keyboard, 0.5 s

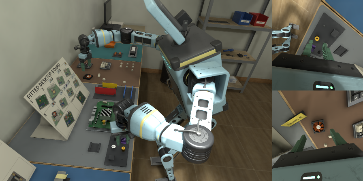R -336 666 1239, 0 100 0, 26 -1 96, 82. L -17 696 567, 0 100 0, -97 0 -25, 33. Base. Camera 764, 4 57 82, 100 -7 0

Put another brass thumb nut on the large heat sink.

L> d4 f12 s4 q5
